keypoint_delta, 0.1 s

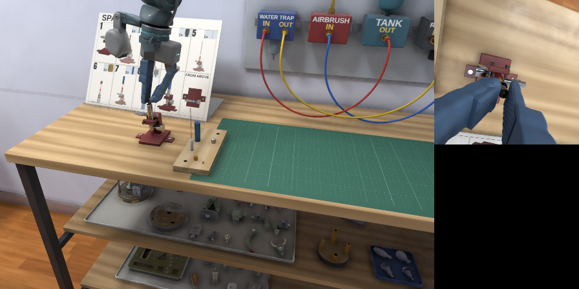R -167 298 750, -19 98 -3, -95 -17 28, 9. Camera 417, 1 50 87, 100 -1 0

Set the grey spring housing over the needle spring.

R500501500504500499496498501
